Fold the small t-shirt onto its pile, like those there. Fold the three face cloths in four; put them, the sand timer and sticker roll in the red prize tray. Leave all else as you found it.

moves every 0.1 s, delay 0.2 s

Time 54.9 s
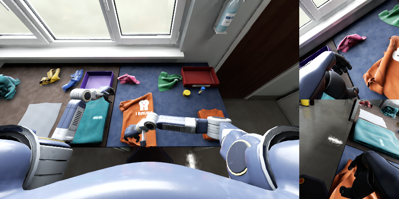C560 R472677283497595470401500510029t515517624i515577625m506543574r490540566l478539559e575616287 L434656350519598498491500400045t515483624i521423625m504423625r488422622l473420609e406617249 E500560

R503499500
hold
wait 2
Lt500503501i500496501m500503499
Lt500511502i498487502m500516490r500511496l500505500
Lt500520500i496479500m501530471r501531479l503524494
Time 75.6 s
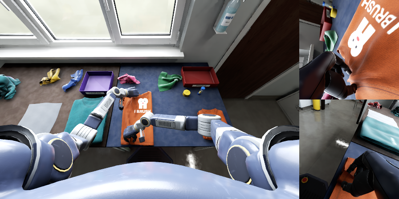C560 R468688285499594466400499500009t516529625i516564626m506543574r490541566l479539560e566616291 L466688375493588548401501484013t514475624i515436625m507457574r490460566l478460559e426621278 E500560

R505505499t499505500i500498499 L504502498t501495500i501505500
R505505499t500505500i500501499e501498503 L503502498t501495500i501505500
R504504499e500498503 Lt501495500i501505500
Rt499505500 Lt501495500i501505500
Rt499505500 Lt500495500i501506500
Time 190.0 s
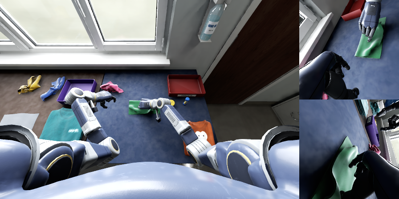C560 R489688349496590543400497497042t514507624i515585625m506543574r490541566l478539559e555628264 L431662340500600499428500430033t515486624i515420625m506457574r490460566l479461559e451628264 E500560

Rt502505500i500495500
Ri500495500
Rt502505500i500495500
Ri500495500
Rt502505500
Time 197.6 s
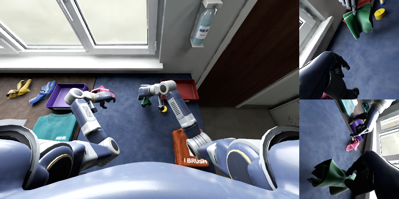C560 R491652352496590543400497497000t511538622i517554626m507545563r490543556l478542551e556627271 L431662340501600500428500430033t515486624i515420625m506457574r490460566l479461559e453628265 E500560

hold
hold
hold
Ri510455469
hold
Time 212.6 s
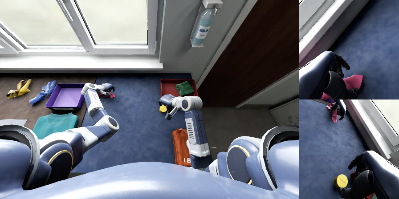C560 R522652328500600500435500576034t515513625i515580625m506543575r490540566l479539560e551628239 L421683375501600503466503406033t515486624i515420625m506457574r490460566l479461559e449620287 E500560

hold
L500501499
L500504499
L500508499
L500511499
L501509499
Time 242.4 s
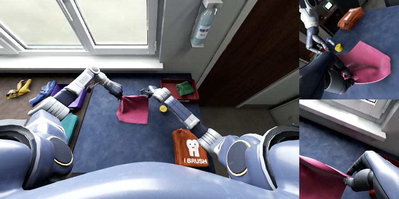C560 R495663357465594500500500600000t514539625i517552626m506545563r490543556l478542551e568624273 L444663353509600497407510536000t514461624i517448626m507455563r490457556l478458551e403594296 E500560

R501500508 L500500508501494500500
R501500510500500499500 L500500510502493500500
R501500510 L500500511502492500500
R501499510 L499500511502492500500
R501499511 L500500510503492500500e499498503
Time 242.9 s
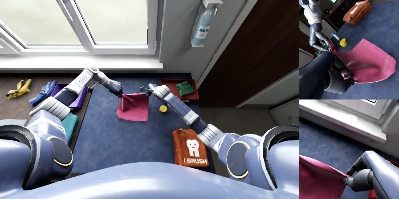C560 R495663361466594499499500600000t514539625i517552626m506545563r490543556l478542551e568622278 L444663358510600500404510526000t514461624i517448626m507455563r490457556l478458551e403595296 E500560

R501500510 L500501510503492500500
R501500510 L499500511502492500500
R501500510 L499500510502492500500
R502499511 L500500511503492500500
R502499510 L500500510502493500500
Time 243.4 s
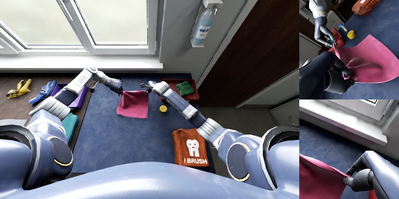C560 R495664368466594500499500600000t514539625i517552626m506545563r490543556l478542551e568620284 L444664365510599505401509512000t513461624i517448626m507455563r490457556l478458551e403595296 E500560

R502500509 L499500509502494500500
R501500507501501500500 L500500507502494500500
R501499505 L500500505501495500500
R502499503 L500499503501497500500
L500499502501498500500
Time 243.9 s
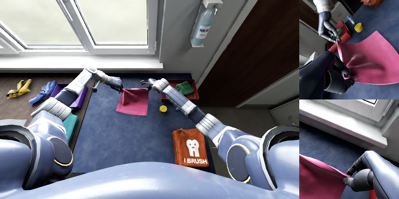C560 R495664373466594500500500600000t514539625i517552626m506545563r490543556l478542551e567617288 L443665370509599509400509500000t513461624i517448626m507455563r490457556l478458551e404596296 E500560

L500499500
hold
hold
R501500497501500500500 L500501498500501500500
R501501495502501500500 L500503498500502501500
R501502491504501500500i510457470 L500506498501503502500
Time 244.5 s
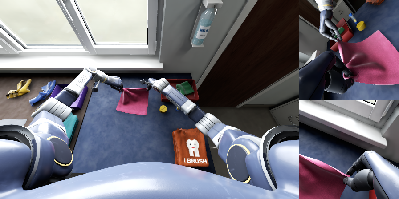C560 R495664374466594501500499600000t514539625i517552626m506545563r490543556l478542551e567617289 L443665371509599510400510498000t513461624i517448626m507455563r490457556l478458551e404596296 E500560

R501503489505501500500e502507486 L500508499501504502500
R500504486507502500500e500510481 L500509498500505502500
R500505483508503500500 L500509498500506503500
R500505480508502500500 L499508496501507503500
R500506479509502499500 L498506494501507503500
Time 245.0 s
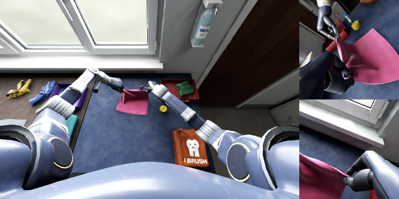C560 R494666369466593511503490599000t514539625i517552626m506545563r490543556l478542551e567621282 L443669371507599510400507505000t513461624i517448626m507455563r490457556l478458551e407596298 E500560

R499506478509502499500 L498506490500507502500
R499507477509502499500 L498505486500507502500
R499507477509503500500 L498505483500507502500i510544470
R499507477508503500500 L498504482500507502500
R500508478508502499500 L499505482501507502500e493501493
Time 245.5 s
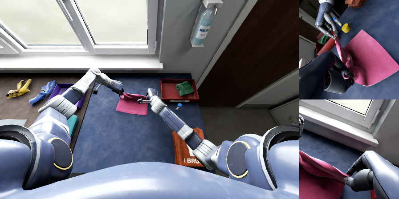C560 R494669358468591527507474596000t514539625i517552626m506545563r490543556l478542551e561628261 L442673367505599510402503518000t513461624i517448626m507455563r490457556l478458551e408596299 E500560

R500510480509502498500 L498506482501507502500
R500511481509502497500 L498507483500507501500
R500511481508502497500 L498507483500507501500
R500512482508502497500 L498508484500507501500
R500512482508502497500 L498509483500507500500
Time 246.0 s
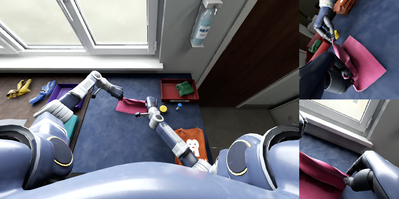C560 R493674348472586542509459591000t514540625i516552626m506545563r490543556l478542551e552629242 L442676358503599510405500531000t513460624i517447626m507455563r490457556l478458551e405598295 E500560

R500513481508501498500 L499510482500507500500
R500513481509501498500 L499510482500506500500
R500511484508501499500 L499509484499505500500
R500509487506500500500 L499507487500504500500
R500507490505500499500 L499505490500503500500
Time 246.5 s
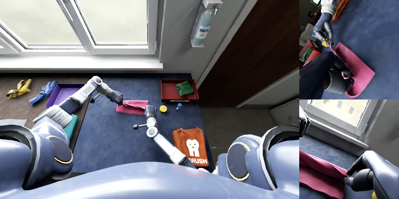C560 R492681339477580556509445583000t514540625i516553626m506545563r490543556l478542551e550627234 L441682349505599510409500542000t513460624i517447626m507455563r490457556l478458551e404601291 E500560

R501505492504500499500 L499503492
L500502495500501501500
L500500498
R501500499
hold
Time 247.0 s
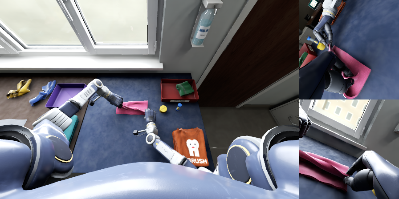C560 R492684335477576561509439579000t514540625i516553626m506545563r490543556l478542551e552627235 L440684346504599509411500546000t513460624i517447626m507455563r490457556l478458551e403603288 E500560

L500499499t508460476i510543470
L499497496t506472486i506531482m500501503r500501502l500501501
L497495493499501500500t503497497i501504496m500502507r500501504l501502505
Lt503516501i499483500m500501507r500503508l501503506
Lt503519501i498480499m500500506r500501505l501502507
Lt503520501i498480499m500500502
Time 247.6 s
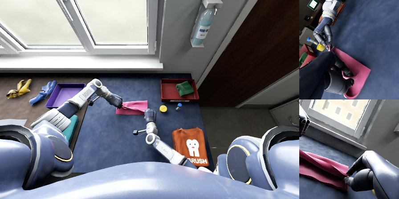C560 R492684335478576561509440579000t514540625i516553626m506545563r490543556l478542551e552627235 L439683344505600509411500546000t512461623i517445626m507457567r490458558l478460554e403603287 E500560

Lt501509500i499490499m500500502r500500502l500500502
Lt500502500i500499500m500500504l500500501
Lt500498500
Lr500500502
hold
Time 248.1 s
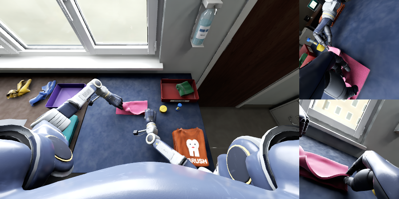C560 R492684335478576561509440579000t514540624i516553626m506545563r490543556l478542551e552627235 L439683344505600508411500547023t515480624i515426625m507457573r490459564l479461559e402602287 E500560

hold
hold
L499493498t500507500i500493500e495496499
L497486497e491494496
L493479496500499500500e487493492
L491476495500498500500e486493489
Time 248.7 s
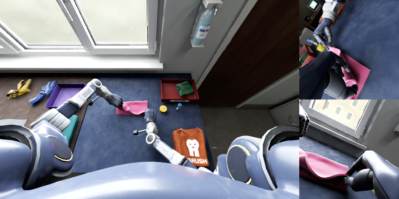C560 R492684335478576561509440579000t514540624i516553626m506545563r490543556l478542551e552627235 L439682344505600508412500547023t515479624i515427625m507456575r490459566l479461559e401602287 E500560

L490479494500493500500e487496485
L490484494499487500500e489500481
L489487495498485500500e490501481
L489488495498485500500e491501481
L490489494499485500500e492501480
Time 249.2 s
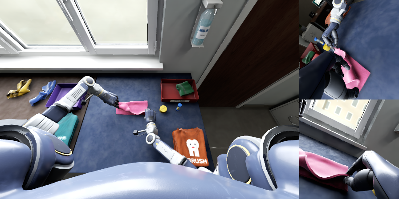C560 R492684335478576561509440579000t514540624i516553626m506545563r490543556l478542551e552627235 L434672342504600509407500537031t515485624i515421625m507456575r490459566l479461559e394600279 E500560

L491490494499485499500e494501480
L490491495498485499500
L490492495498485500500
L491493495499485500500
L491493495499485500500
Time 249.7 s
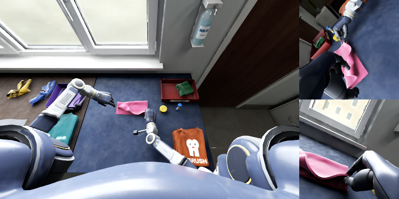C560 R492684336478576561509440579000t514540624i516553626m506545563r490543556l478542551e552627235 L428666339502600506400502508031t515485624i515421625m507456575r490459566l479461559e390600268 E500560

L492494496498485500500
L492495496498485500500
L492495496499485500500e498501483
L493496496499485500500
L493497496498485501500
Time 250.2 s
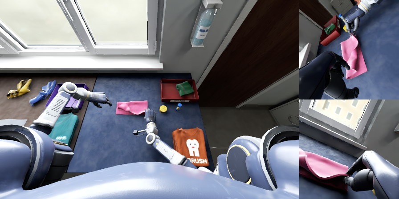C560 R492684336478576561509440579000t514540624i516553626m506545563r490543556l478542551e553627235 L422663337501600503402502480031t515485624i515421625m507456575r490459566l479461559e390602258 E500560

L494497497498485500500
L495498498499487500500
L497499497499489500500
L499499498499492500500
L499499498500495500500
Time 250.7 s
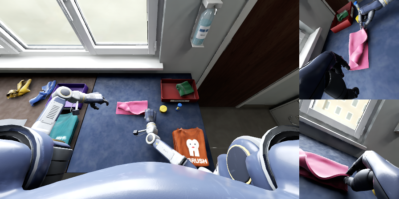C560 R492684336478576561509440579000t514540624i516553626m506545563r490543556l478542551e552627235 L418661336500600501412501453031t515485624i515421625m507456575r490459566l479461559e390603250 E500560

hold
L500499499500499500500
hold
hold
R501496501499500500500 L501498500499499499500t500491500i500508500
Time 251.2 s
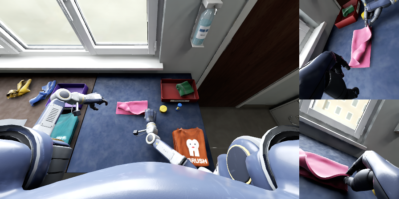C560 R492684336478576561509440579000t514540624i516553626m506545563r490543556l478542551e552627235 L417661335501600500416501445031t515485624i515421625m507456575r490459566l479461559e391604248 E500560

R501491503497500500500 L501498500498497497500t500495500i500504500m500500499
R500486505495500499500e489497488 L501497499497496495500t501481497i502517497m500500497r500500498l500499499
R500482506493499499500 L500496499496495494500t500497500i500504500m499500500r500501500l501500500
R500477508492499499500 L500496500495493492500t499498501m500500501e498498504
R499474509491499499500e475494489 L500496500494492490500t499502501i499498501l500500501
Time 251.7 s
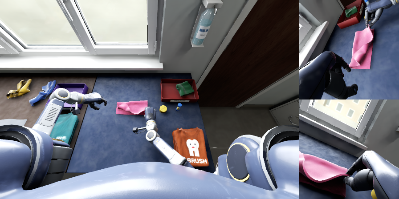C560 R492680337478580556508445583000t514540624i516553626m506545563r490543556l478542551e550627232 L418661335506600497419503442014t516474623i516432624m507456573r490459565l478461559e391604248 E500560

R499472509491500498500e477495495 L500495500494493490500t501482495i502517495m500500498r500499499l500500499
R499472509492499498500 L501495500494493491500t500499500i499500500m499500500r500500501l500500501
R499473507491499499500 L501496500494492491500t501487497i501511498m500500498r500500499l500500499
R499471506490499499500 L500496500494492490500t499510503i498491503m500500501r500500501l500500501
R498470503490499498500i510456470 L500495500494492489500
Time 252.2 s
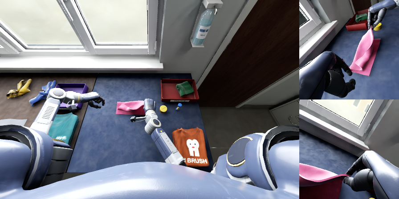C560 R491666342480589542507459591000t514540624i516553626m506545563r490543556l478542551e540624228 L418658336525596488429509430004t516467622i516438623m506457573r491460565l479461559e391604250 E500560

R498471499493499496500e501504520 L500495500493491489500
R497471498496499495500 L500496499493491489500m500500501
R496469498498500496500 L500496499494491489500t500501500
R497468499499501495500 L500495499494491489500
R498468499499500495500 L500495499493492489500
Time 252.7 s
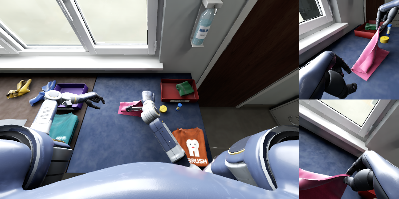C560 R489650343485594529504471596000t514540624i516553626m506545563r490543556l478542551e540627238 L418656335547587482444513418015t515474625i515432625m506456574r491460566l479461560e392606250 E500560

R498468499499500495500 L500496499493492490500
R498468499499501495500e470489502 L501496499493491490500
R498468498499501495500 L501496499494491489500
R498468498499501495500 L501496499494492489500
R497469498500500495500 L500496499493492489500e501501499
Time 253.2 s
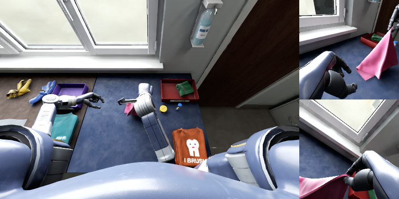C560 R488632343495596527502473596000t514540624i516553626m506545563r490543556l478542551e523622237 L419654336566572481462512408015t515474625i515432625m506457574r491460566l479461560e395608250 E500560

R497469497500500496500 L500496499493491489500
R497469497499501496500 L500496499493491490500
R497468497499501495500 L501496498494492489500
R497471496499500495500e479484506 L501496498494492490500
R498476496499500496500e484487506 L501497499495493492500
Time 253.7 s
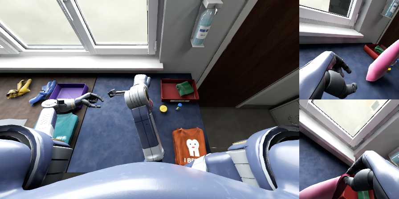C560 R487615342504597526501474597000t514540624i516553626m506545563r490543556l478542551e508613239 L419651336583554485479506402015t515474625i515432625m506457574r491460566l479461560e397610249 E500560

R499481497 L502498499496495494500
R499485498500500498500 L501498499497496495500
R500491498 L501498499498497497500
R501496498
hold
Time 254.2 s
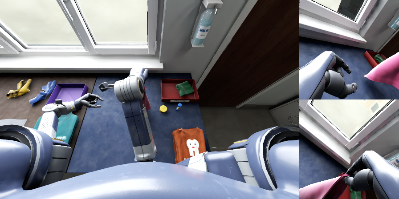C560 R485604341509596525499475597000t514540624i516553626m506545563r490543556l478542551e499606241 L420649336590542491490500400015t515474625i515432625m506457574r491460566l479461560e400612246 E500560

hold
R501500499
hold
hold
hold
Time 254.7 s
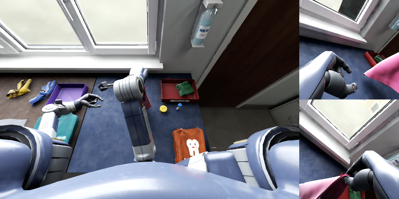C560 R485604341509596525499475597000t514540624i516553626m506545563r490543556l478542551e499606241 L420649336591541491491500400015t515474625i515432625m506457574r491460566l479461560e400612246 E500560

R501500498i510456470
hold
hold
hold
hold
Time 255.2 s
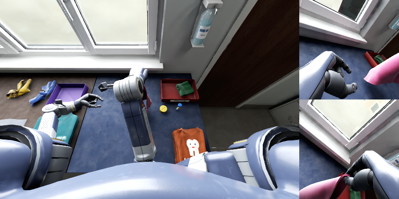C560 R485604340509596525499475597000t514540624i516553626m506545563r490543556l478542551e499606241 L420649336591542491491500400015t515474625i515432625m506457574r491460566l479461560e400612246 E500560

hold
hold
hold
hold
hold
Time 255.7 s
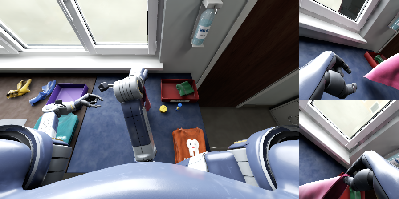C560 R485604340509596525499475597000t514540624i516553626m506545563r490543556l478542551e499606241 L420649336591542491491500400015t515474625i515432625m506457574r491460566l479461560e400612246 E500560

hold
hold
hold
hold
hold
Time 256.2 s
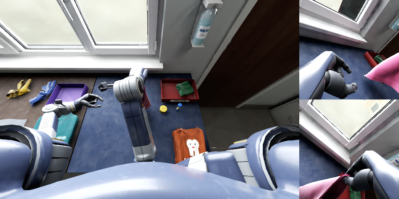C560 R485604340509596525499475597000t514540624i516553626m506545563r490543556l478542551e499606241 L420649336591542491491500400015t515474625i515432625m506457574r491460566l479461560e400612246 E500560

hold
hold
hold
hold
hold
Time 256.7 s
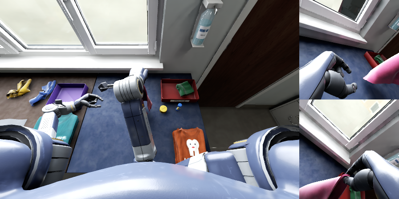C560 R485604340509596525499475597000t514540624i516553626m506545563r490543556l478542551e499606241 L420649336591542491491500400015t515474625i515432625m506457574r491460566l479461560e400612246 E500560

hold
hold
hold
hold
hold
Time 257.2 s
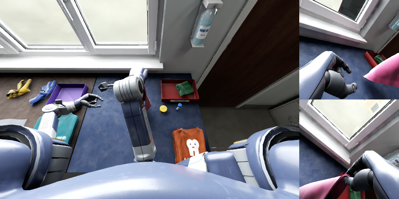C560 R485604340509596525499475597000t514540624i516553626m506545563r490543556l478542551e499606241 L420649336591542491491500400015t515474625i515432625m506457574r491460566l479461560e400612246 E500560

Ri510456470
hold
hold
hold
hold
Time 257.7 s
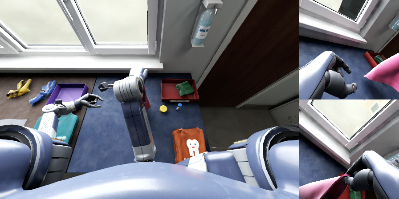C560 R485604340509596525499475597000t514540624i516553626m506545563r490543556l478542551e499606241 L420649336591542491491500400015t515474625i515432625m506457574r491460566l479461560e400612246 E500560

hold
hold
hold
hold
hold
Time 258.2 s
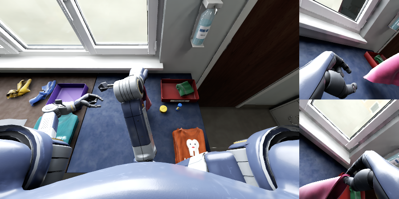C560 R485604340509596525499475597000t514540624i516553626m506545563r490543556l478542551e499606241 L420649336591542491491500400015t515474625i515432625m506457574r491460566l479461560e400612246 E500560

hold
hold
hold
hold
hold
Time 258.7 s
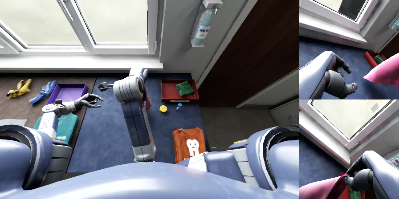C560 R485604340509596525499475597000t514540624i516553626m506545563r490543556l478542551e499606241 L420649336591542491491500400015t515474625i515432625m506457574r491460566l479461560e400612246 E500560

hold
hold
hold
hold
hold
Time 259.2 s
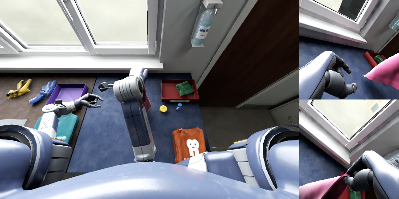C560 R485604340509596525499475597000t514540624i516553626m506545563r490543556l478542551e499606241 L420649336591542491491500400015t515474625i515432625m506457574r491460566l479461560e400612246 E500560

hold
hold
hold
hold
Ri510456470
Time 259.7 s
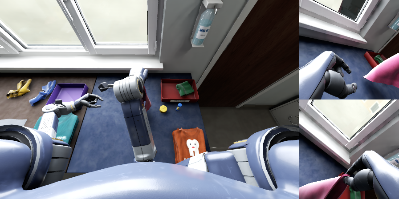C560 R485604340509596525499475597000t514540624i516553626m506545563r490543556l478542551e499606241 L420649336591542491491500400015t515474625i515432625m506457574r491460566l479461560e400612246 E500560

hold
hold
hold
hold
hold
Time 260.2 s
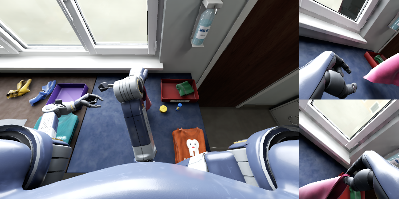C560 R485604340509596525499475597000t514540624i516553626m506545563r490543556l478542551e499606241 L420649336591542491491500400015t515474625i515432625m506457574r491460566l479461560e400612246 E500560

hold
hold
hold
hold
hold
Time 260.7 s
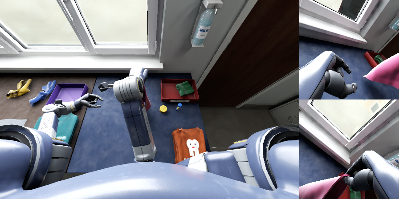C560 R485604340509596525499475597000t514540624i516553626m506545563r490543556l478542551e499606241 L420649336591542491491500400015t515474625i515432625m506457574r491460566l479461560e400612246 E500560

hold
hold
Le510508504
Le518514507
Le519514508
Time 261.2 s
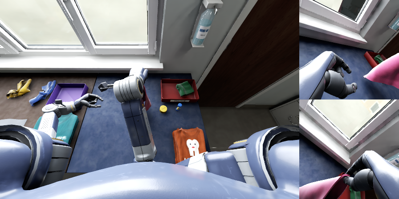C560 R485604340509596525499475597000t514540624i516553626m506545563r490543556l478542551e499606241 L420649336590542491490500400015t515474625i515432625m506457574r491460566l479461560e400612246 E500560

Le518512509
Le517511510
Le516509511
Le515508511
Le515507512
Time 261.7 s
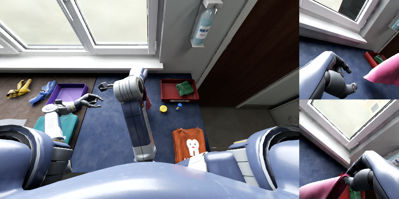C560 R485604340509596525499475597000t514540624i516553626m506545563r490543556l478542551e499606241 L420649336591542491491500400015t515474625i515432625m506457574r491460566l479461560e410619250 E500560

Le514506512
Le512505512
Le512504512
Le511503512
Ri510456470 Le510503512
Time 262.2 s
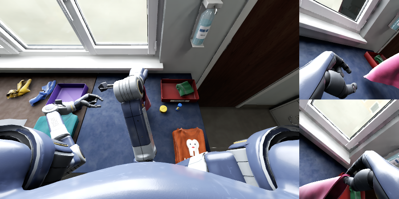C560 R485604340509596525499475597000t514540624i516553626m506545563r490543556l478542551e499606241 L420649336591541491491500400015t515474625i515432625m506457574r491460566l479461560e419623256 E500560

Le510502512
Le510502512
Le509501512
Le508501512
Le508500512
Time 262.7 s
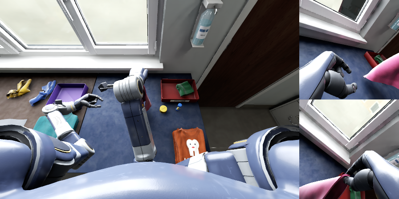C560 R485604340509596525499475597000t514540624i516553626m506545563r490543556l478542551e499606241 L420650336591541491491500400015t515474625i515432625m506456574r491460566l479461560e425625262 E500560

Le508499513
Le508499513
Le507499513
Le507498514
Le507497514
